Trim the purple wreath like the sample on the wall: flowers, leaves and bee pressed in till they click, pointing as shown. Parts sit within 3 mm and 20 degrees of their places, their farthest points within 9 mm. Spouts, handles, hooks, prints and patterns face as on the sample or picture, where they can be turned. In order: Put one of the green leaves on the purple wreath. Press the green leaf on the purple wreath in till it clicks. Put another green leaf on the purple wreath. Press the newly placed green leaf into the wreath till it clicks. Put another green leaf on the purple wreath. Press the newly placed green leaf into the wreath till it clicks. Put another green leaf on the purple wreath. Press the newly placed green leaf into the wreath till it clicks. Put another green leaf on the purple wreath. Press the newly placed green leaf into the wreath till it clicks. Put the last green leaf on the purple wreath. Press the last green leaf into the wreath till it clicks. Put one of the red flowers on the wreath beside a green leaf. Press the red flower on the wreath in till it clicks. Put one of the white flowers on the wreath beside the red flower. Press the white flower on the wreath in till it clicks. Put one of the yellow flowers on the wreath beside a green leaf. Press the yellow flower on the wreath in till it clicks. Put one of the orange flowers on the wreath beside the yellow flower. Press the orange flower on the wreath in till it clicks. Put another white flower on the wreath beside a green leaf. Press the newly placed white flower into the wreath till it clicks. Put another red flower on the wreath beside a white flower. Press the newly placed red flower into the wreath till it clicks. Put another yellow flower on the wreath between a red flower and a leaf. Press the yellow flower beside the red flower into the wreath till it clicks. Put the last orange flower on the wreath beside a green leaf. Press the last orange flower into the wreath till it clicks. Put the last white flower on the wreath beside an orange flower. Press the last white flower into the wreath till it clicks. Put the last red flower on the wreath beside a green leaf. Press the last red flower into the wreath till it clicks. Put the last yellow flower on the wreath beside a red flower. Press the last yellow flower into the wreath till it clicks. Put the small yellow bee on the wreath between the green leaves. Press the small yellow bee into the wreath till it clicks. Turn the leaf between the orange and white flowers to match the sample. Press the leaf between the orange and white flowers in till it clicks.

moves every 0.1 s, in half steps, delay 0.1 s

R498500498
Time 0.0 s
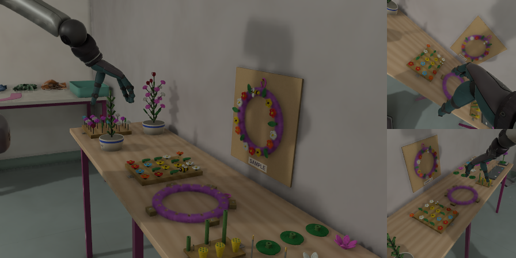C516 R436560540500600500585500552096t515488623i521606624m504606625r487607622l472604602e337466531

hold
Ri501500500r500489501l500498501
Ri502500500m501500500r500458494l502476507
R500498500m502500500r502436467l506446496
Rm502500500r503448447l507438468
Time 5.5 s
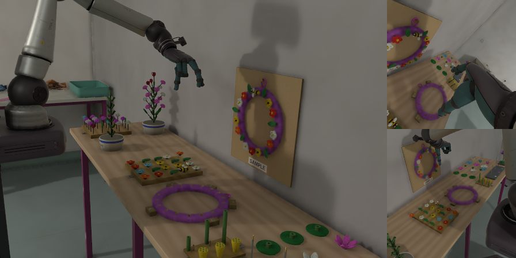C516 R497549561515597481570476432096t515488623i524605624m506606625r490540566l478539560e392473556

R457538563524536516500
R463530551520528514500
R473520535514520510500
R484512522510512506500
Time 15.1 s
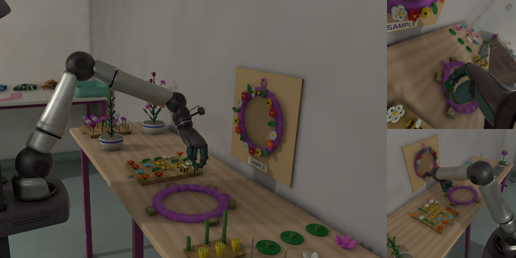C516 R509620555499600500565500424013t515532624i524561625m507560625r490542556l478542551e407536558

R571520433500478498500
R555522449500484498500
R535516469500490498500
hold
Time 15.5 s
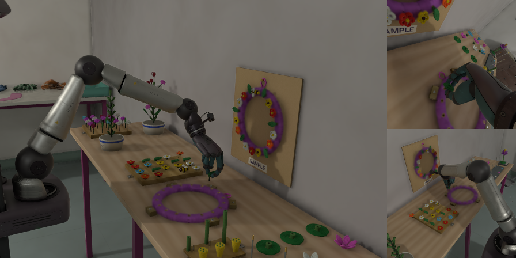C516 R521623545500600500574500432013t515532624i524561625m507560625r489542556l478542551e415538554

hold
hold
R498500498
hold
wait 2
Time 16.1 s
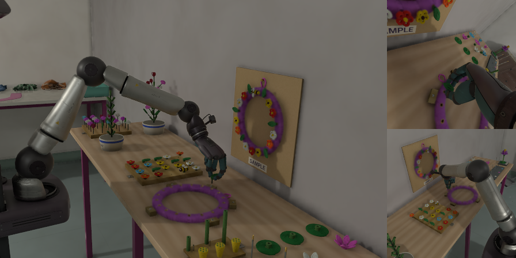C516 R522624544500600500575500434013t515532624i524561625m507560625r489542556l478542551e417539553

R498498500
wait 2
R496510502500496500500
R496520504500492500500
R496526504
R498526502
R498524500t503515495r500501499l500500499
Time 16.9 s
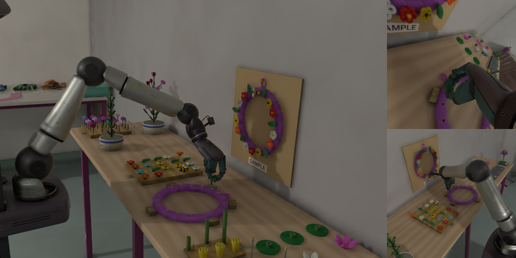C516 R522626544500600500577500436013t515532624i524561625m507560625r489542556l478542551e417539553

R498522498
R498516498
hold
Rt500514496
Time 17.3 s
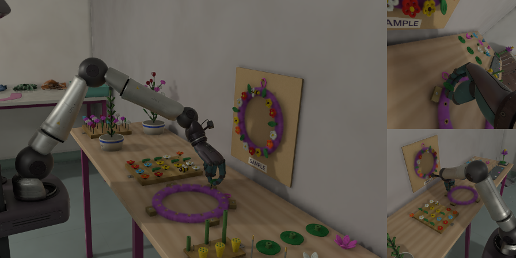C516 R522629545500600500577500436013t517533624i524562625m507559624r490543556l478542551e418540554

hold
hold
hold
hold
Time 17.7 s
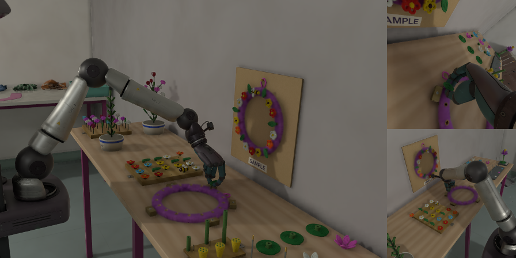C516 R522631544500600500577500436013t516533624i524562625m507559625r490543555l478542551e418541554

hold
R498504498
R498508498t500510497i499494499m499495498
R498510498t500504499i500498499m500498499
R500508500t500499500i500501500m500501500
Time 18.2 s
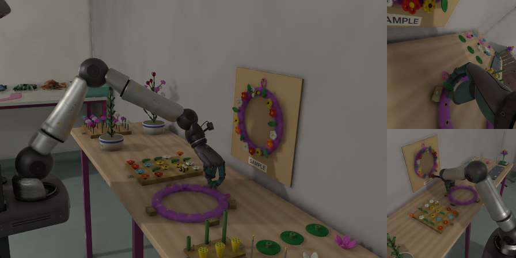C516 R522631544500600500577500436013t516533624i524562625m507559625r490543555l478542551e418541554

R500506500t500497500i500503500m501503500
Rt500495500i500505500m500505500
R498496500t500494500i500506500m500508500r500498504l501499504
R498490498t499496500i500503500r500499503l500499503
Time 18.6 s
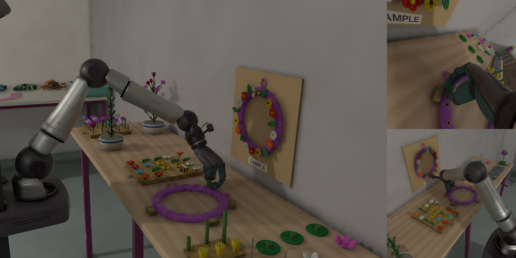C516 R522632544500600500577500436019t516530624i524565625m507563625r490543555l478542551e419541555

R498478498m500503500r500498507l501498506
R500472496r500499504l500499503
R508474484
R515482470r500500502l501500502
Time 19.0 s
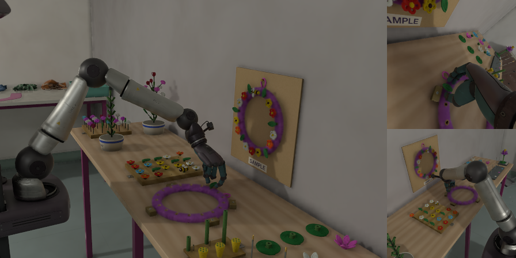C516 R522631544500600500577500436027t515526624i524568625m507568625r490541561l478540555e418540554

R517494466r500500502l501500502
R513504470r500500502
R508512482r500500502l500500502
R504520490r500500502
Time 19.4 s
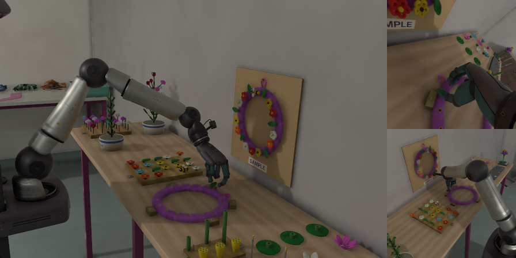C516 R524628540500600500577500436027t515526624i524568625m507568625r490541564l479539558e420540552

R500526496
R498532498
hold
R498532498
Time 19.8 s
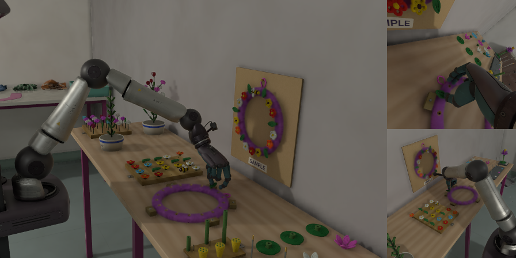C516 R525630539501600501577500436028t515525624i524568625m507568625r490540566l478539559e421541552

Rt501500501
hold
hold
R496512498t502501502
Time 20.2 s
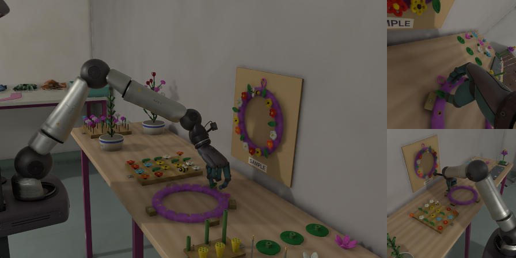C516 R525630539500600502577501436028t514525624i524568625m507568625r490541566l478539560e421541552

R496494498
R496480498
R498466502
R492458514498502498500
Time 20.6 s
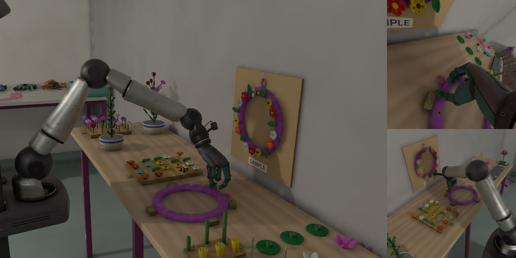C516 R525629539499600501577501436027t515526625i524568625m507568625r490541566l478539560e421541552

R485458530500504498500t499500499
R475466556500508500500e478492516
R469474577500512500500t499499499e478496526
R460480599500516500500
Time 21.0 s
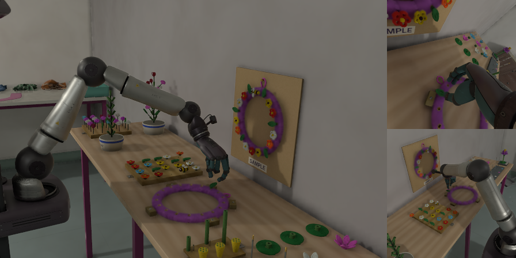C516 R523623543500600500576500435027t515526625i524568625m507568625r490541566l478539560e417539553

R454488613500518500500
R450492623500518500500
R448496625500518500500
R448498627500518500500
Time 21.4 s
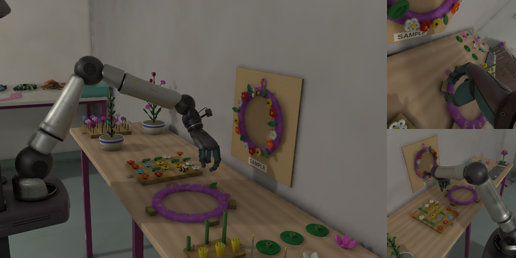C516 R517621560500600500570500428028t515525624i524568625m507568625r490541566l478539560e413539559

R448500627500518502500
R449500629500518500500
R448502627500520500500
R448504627500520500500
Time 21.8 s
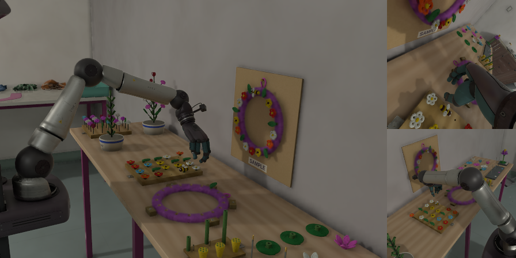C516 R509621580500600500562500422028t515525624i524568625m507568625r490541566l478539560e410542568

R448506625500518502500
R452508619500518502500
R456510607500516500500
R464512585502512500500
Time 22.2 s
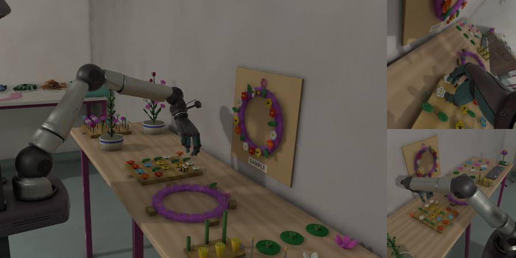C516 R501622600500600500554500416028t515525624i524568625m507568625r490541566l478539560e409548577

R473514563502510500500
R483510538
hold
hold
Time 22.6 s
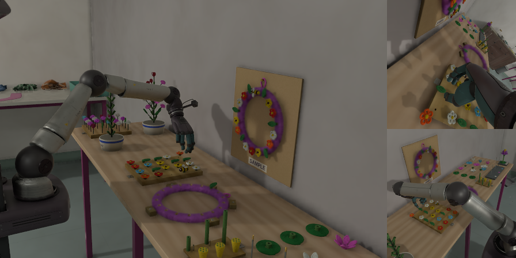C516 R496624612500600500548500412028t515525624i524568625m507568625r490541566l478539560e410554583

hold
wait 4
R502498496
hold
hold
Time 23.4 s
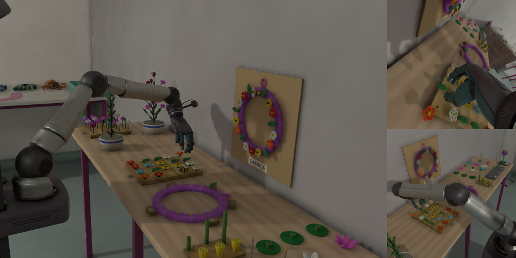C516 R496624613500600500548500412028t515525624i524568625m507568625r490540566l478539560e410555584

hold
hold
R502516494
R506536492
R508552492
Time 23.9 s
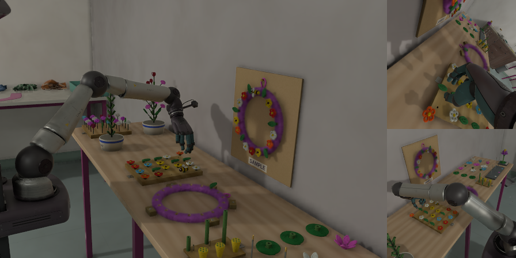C516 R496625613500600500548500412028t515525624i524568625m507568625r490541566l478539560e410555584

R506552494t500505500i500495500m500496501
R504538496
R500524496t500505500i500495500m500496500
Rt500505500i500494500m500494500
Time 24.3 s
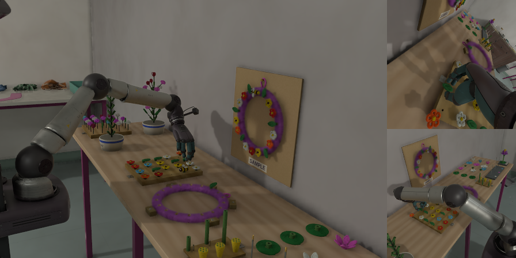C516 R497633612500600500548500412020t515529624i524564625m507565626r490541566l478539560e411557585

Rt500504500i500495500m500494500
Rt500499500i500499500m500495500
Rt500502499i499498499m500499499
Rt501508497i499495498m499497498r500500499l501500499
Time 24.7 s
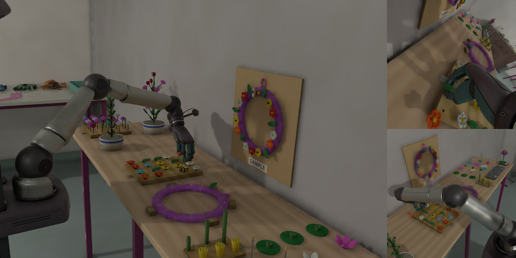C516 R497633612500600500548500412016t515530625i524561626m507560626r490540566l478539560e411557585

Rt501515496i499493498m499495498r500500497l501500497
Rt501513497
R500496498m500495498r500500497
R500490498i498493498r500500497l501500498
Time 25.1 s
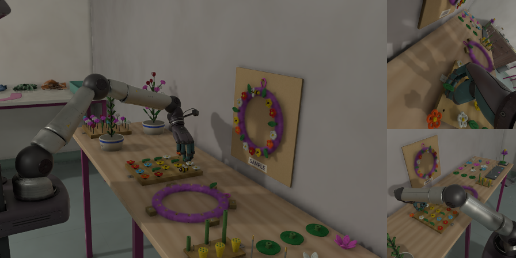C516 R497634612500600500548500412013t515532624i524561626m506560625r490540563l479539557e411557585

R500480498l501501498
R500466498i498492498r500500497l500500498
R500454494l500500498
R498446482500492500500r500501497l500500498
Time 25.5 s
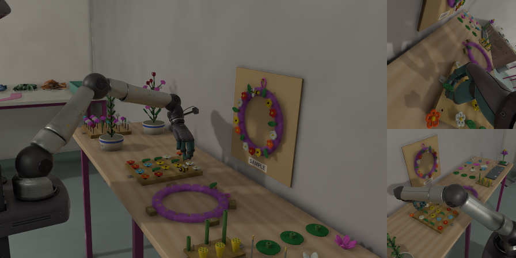C516 R497631612500600500548500412013t515532624i524560626m506560625r490540561l479540555e411557585

R497444466500480500500l500501498
R495446444500464500500
R494454422500450500500t501513496r500501498l500501498
R492466402500438500500
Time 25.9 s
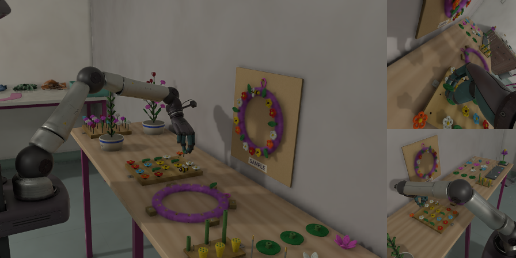C516 R497622607500600500558500418013t515532624i524560626m506560625r490541558l478541552e408550580

R488478386500428500500t502514495i499492497m500494497l500501499
R486488378500422500500t502515495i499491497r499501499
R486494374500420500500t502516495m499493497
R486498374500418498500
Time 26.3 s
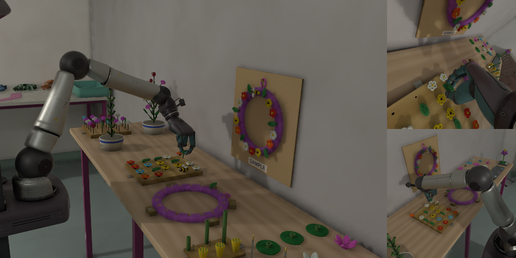C516 R496619590499600500584501446013t514532624i524560626m507560625r490542556l478542551e399536564

R486502376500418498500
R488506382500422500500
R488508386500426500500
R490510396500432498500
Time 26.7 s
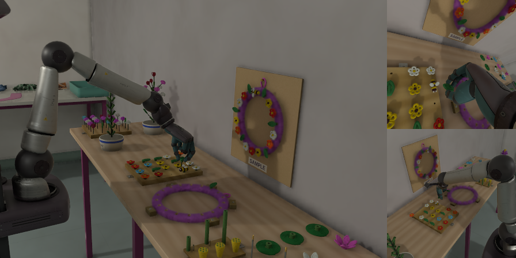C516 R494619573499600500598501482012t514532624i524560626m506559625r489542556l478542551e393528545

R492512402500438498500
R494514414500446498500
R495518426500454498500
R497518444500464498500
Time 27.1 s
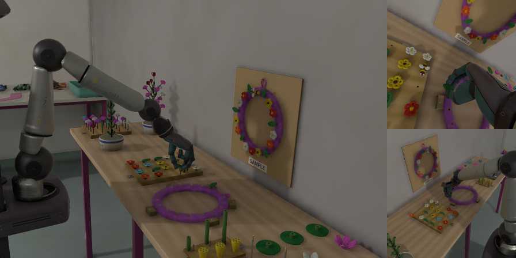C516 R492622556499600500598501519012t514532624i524560626m506559625r489542556l478542551e391526533

R497512464
R498506482500488498500
hold
hold
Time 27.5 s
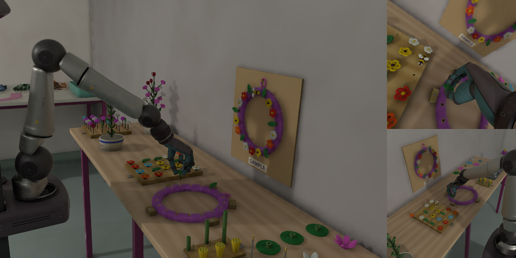C516 R492624550500600500595500532012t514532624i524560626m506559625r489542556l478542551e392526529

hold
hold
R500504500500510500500
R500510500500520500500
R502514502500528500500
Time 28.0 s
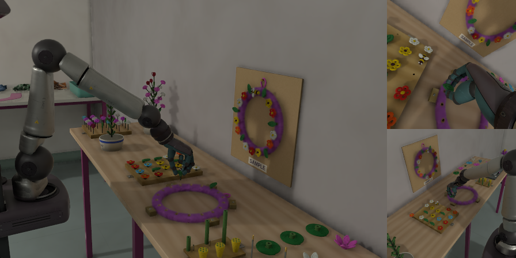C516 R492624550500600500595500531012t514532624i524560626m506559625r489542556l478542551e393526529

R502516502500530500500
R502518500500522500500
R500520498
R500522498
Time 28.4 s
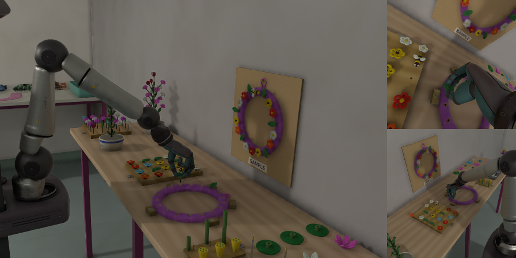C516 R493627551500600500599500517012t514532624i524560626m506559625r489542556l478542551e393526532

R500520498
R498516500
hold
hold
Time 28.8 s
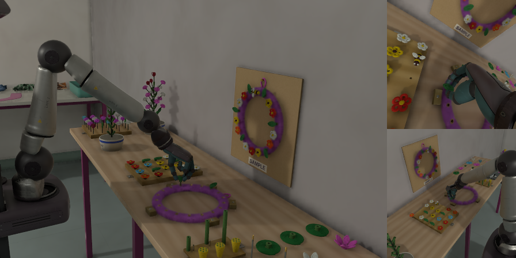C516 R493630551500600500599500515012t514532624i524560626m506559625r489542556l478542551e395527533

Rt503516495i498490496r500501500
R500498498
hold
hold
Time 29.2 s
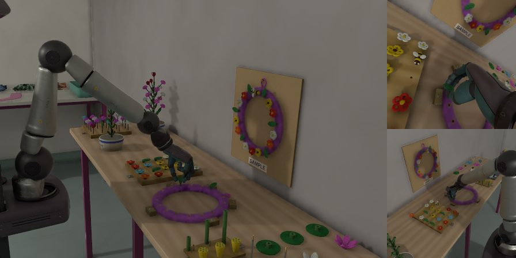C516 R493631551500600500599500515012t514532624i524560626m506559625r490543556l478542551e395527533

R498504498
R498508498t502512497i498493498m500496499
R498512498t501504499i499498499m500499499
R500510500t500499500i500501500m500501500
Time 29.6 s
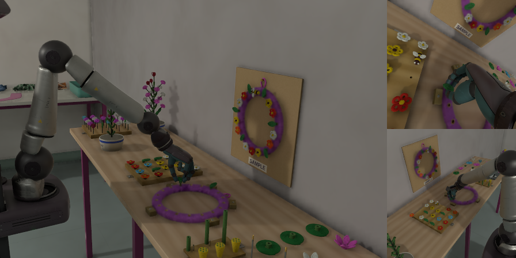C516 R493631551500600500599500515013t514532624i524560625m506559625r490543556l478542551e396527533

Rt500497500i501503500m500503500
R498502500t500495500i500505500m500505500
R498496498t501493500i500508500m500508500r500498503l501498502
R498490498t501496500i500506500m500506500r500499503l500499503
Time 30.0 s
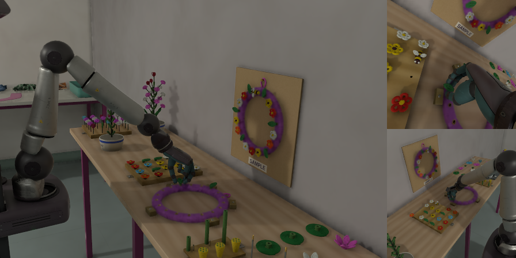C516 R493632551500600500599500515019t514529624i524563625m506563625r490543556l478542551e397527533

R498478498i500503500r500498507l501498506
R502472498t500501500m501501500r500500504
R516474494r500499503l500500502
R532482489r500500502l500500502
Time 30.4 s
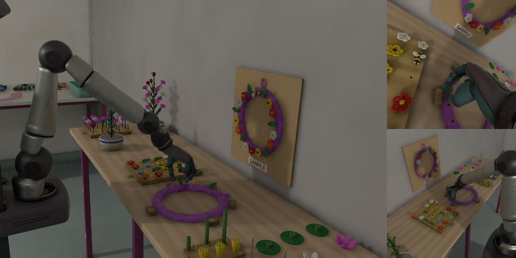C516 R493630551500600500599500515029t515525624i524569625m506568625r490541562l479539557e395527533

R534494487r500500502
R530502489r500500502l501499503
R516512492r500500502l501500501
R508522496l501500501
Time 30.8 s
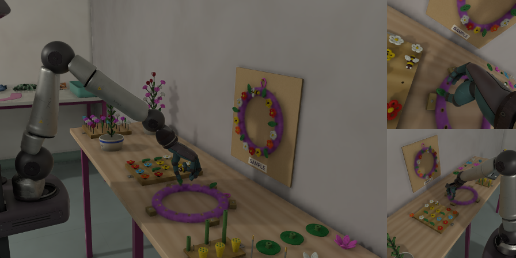C516 R498628549500600500599500515028t515525624i524569625m507569625r490541564l478539559e398527533

R502528498r500499501
R498532498
R498532498
hold
